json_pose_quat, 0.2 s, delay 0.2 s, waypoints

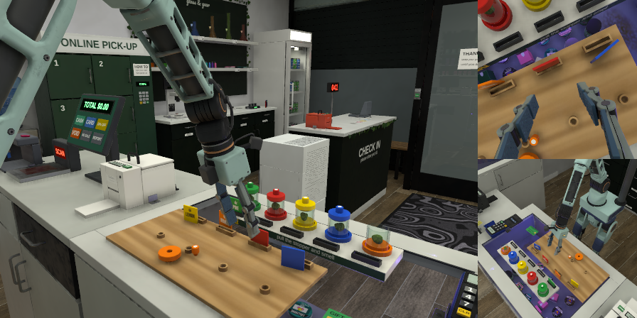R 554 100 99, 29 -5 -96, -16 -99 0, 67. Base. Camera 53 -353 420, 72 65 -25, 67 -74 -1
{"arm": {"position": [0.554, 0.100, 0.099], "rotation": [0.014, 0.986, -0.081, 0.146], "gripper": 0.067}, "base": [0.000, 0.000, 0.000]}

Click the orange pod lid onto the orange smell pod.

{"arm": {"position": [0.486, 0.175, 0.084], "rotation": [0.018, 0.986, -0.080, 0.145]}, "base": [0.001, 0.000, 0.000]}
